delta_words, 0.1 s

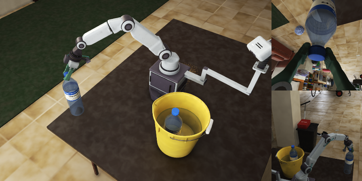R -378 894 956, -48 87 -13, 26 0 -96, 30. Camera 1964, 0 73 69, 100 1 0

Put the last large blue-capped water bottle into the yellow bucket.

R up 17 tipaway 0 close 15
